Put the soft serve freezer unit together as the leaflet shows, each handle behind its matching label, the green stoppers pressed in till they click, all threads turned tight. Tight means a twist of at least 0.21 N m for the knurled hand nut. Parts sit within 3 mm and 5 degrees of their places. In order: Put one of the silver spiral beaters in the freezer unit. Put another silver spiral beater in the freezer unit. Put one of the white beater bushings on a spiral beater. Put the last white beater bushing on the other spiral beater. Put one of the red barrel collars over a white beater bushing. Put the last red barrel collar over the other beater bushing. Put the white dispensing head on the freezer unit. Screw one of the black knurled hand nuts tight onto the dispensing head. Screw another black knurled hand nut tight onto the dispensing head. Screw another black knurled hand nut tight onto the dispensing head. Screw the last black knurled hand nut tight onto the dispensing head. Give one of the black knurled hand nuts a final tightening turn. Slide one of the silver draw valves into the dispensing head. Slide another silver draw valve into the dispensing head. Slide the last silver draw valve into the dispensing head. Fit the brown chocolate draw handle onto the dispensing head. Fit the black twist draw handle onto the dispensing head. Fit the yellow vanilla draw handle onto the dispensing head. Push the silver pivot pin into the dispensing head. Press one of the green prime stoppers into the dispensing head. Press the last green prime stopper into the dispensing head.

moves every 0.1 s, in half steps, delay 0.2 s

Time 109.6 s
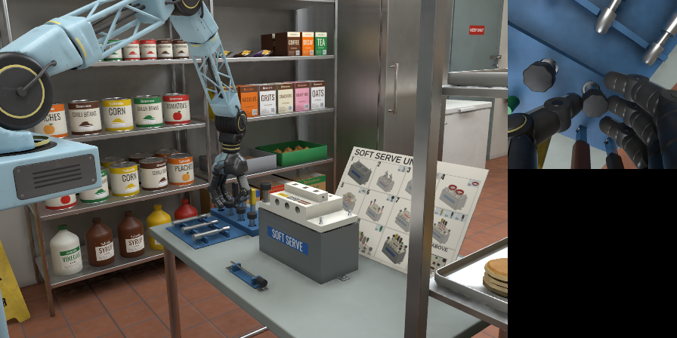C512 R473610613494600503412494546026t500477674i530520676m500526678r470520676e449451545

R532386461498492499500r500499500e494418444
R548388444498492499500e505420431
R562402428500494500500e517430423
R571414416499494502500
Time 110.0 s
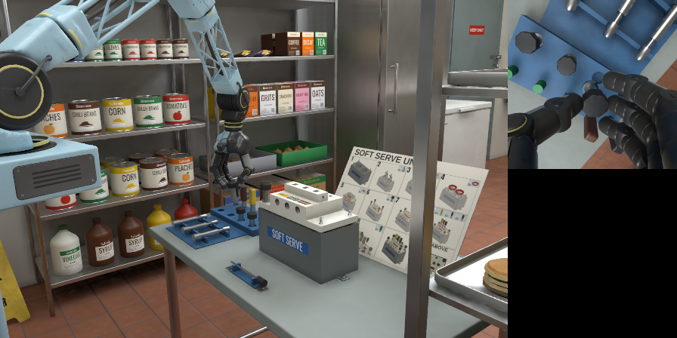C512 R478590607495600503410494542026t500477674i530519676m500527679r470519676e447437536

R575428411499494502500
R579438406497494501500
R583448402497496501500
R586452400497496501500
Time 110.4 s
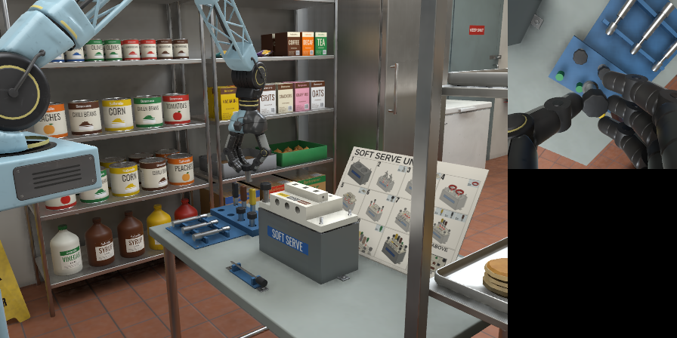C512 R492573591495600503408494538026t500477674i530519676m500527679r470519676e451424520

R586458400500496500500t500507499i500499500m500488496
R585464398500496500500
R587466399500494500500e522484438
R587466399t500508498i500499500m500487497r500499500
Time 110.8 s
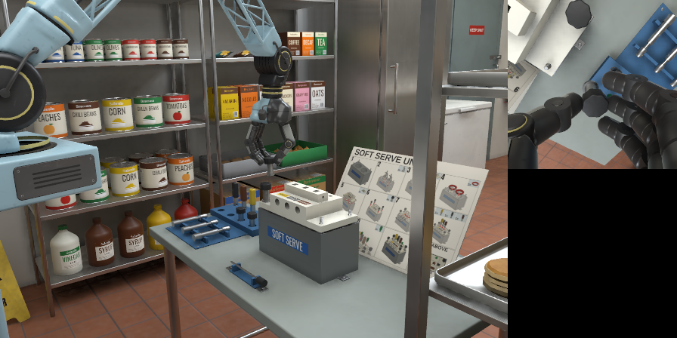C512 R509564570495600503407494536026t500477675i530519676m500526679r470519676e457417504

R587468399498496499500
R588472395498496499500
R588478395498496499500
R589486397500496500500t500509497i500499500r500498500
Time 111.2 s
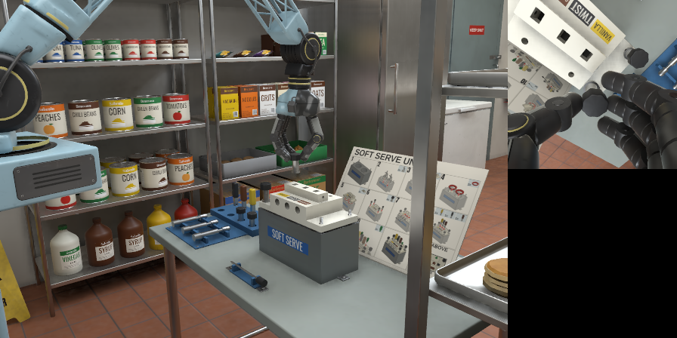C512 R527557549495600502406494532026t500477675i530518676m500526679r470518676e461414491

R587500399499494502500
R587514399500492500500
R574536415498492499500i500499500m500486496
R552556439498492499500
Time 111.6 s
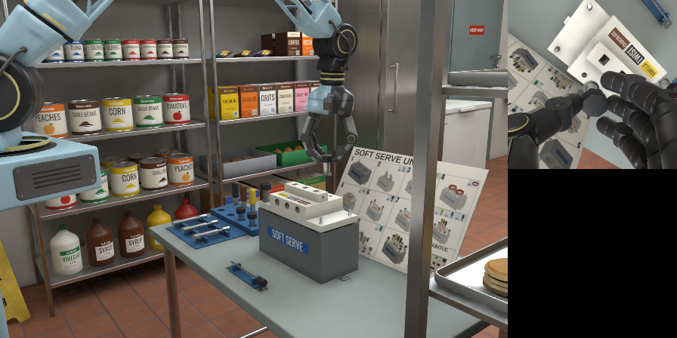C512 R545555527494600502404494529025t500477675i530517676m500526679r470516676e468416479

R530560467
R514548486501496498500
R504526495
R498510499
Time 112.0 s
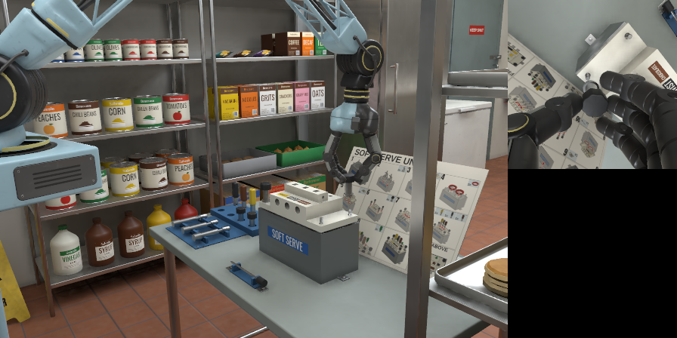C512 R555566516494600501403493524025t500477675i530516676m500526679r470516676e478424473

hold
hold
R500500500
R502512501499500504500e510514508
R504524500499500508500e520528508
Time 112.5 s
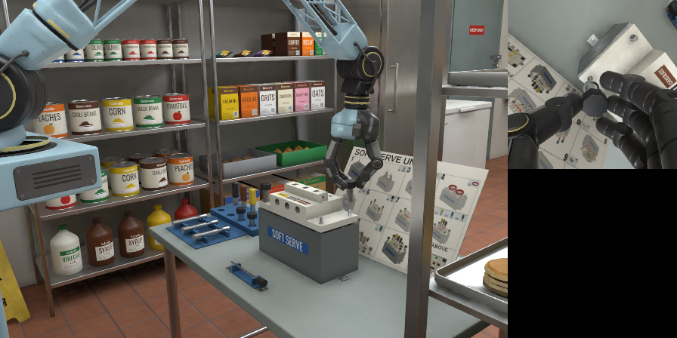C512 R555568516494600502403494523025t500477675i530516676m500526679r470516676e479426473

R504528500500500511500e524530505
R503522499e518522503
R500516500e510514502
R500514500
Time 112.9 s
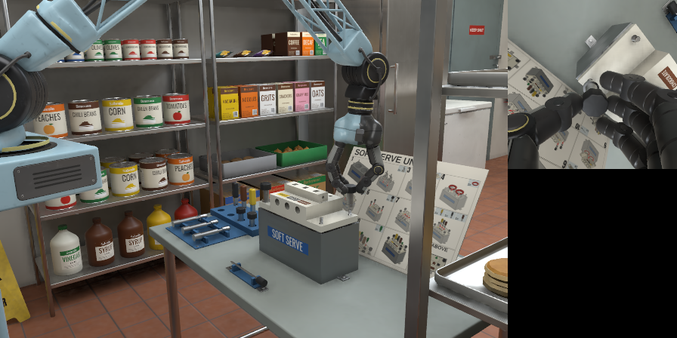C512 R556572516490599501403490523025t500477675i530516676m500526679r470516676e482430474

R500508500
hold
hold
hold
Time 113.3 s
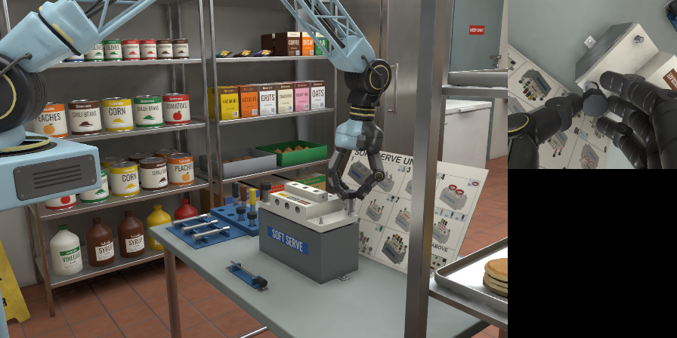C512 R556575516489599501403489523025t500477675i530516676m500526679r470516676e484432474

R498504499503500493500t500511497i500499500m500484495r500499500
R494508498506508485500t500513495i500498499m500483494r500498499
R494506500504542489500
R496500500502580494500t500512496i500498500
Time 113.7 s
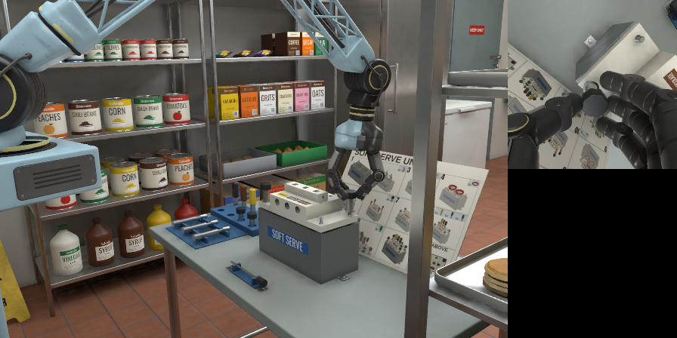C512 R556575516491600502403490523025t500477676i530516676m500526679r470516676e483431474

R497498501501602498500m500484495r500499500
R497498501500608500500
R499498504500608500500
R499498504500608500500e472490562
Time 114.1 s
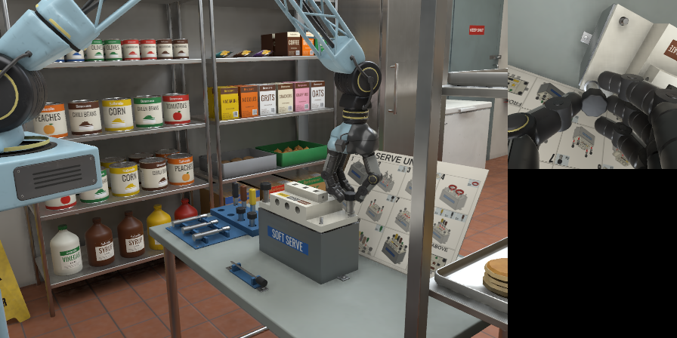C512 R555576515498600506424495565025t500477676i530514676m500525678r470514676e479427478

R499498504500606500500t500511496i500501500m500485495r500501500
R500498504500604500500m500486496
R500498504500602500500t500511497i500502501
R500498504498602499500
